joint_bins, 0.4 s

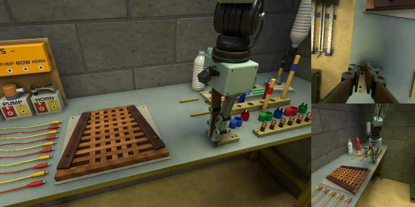R joints 52 57 94 0 28 39, 548 -661 52, 1 0 -100, 100 -2 1, 12. Torso joints 221. Base. Camera 152 -356 429, 84 -23 -50, -27 -96 -2

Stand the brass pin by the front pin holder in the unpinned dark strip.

123 115 140 128 130 133 0 128 128 128 128
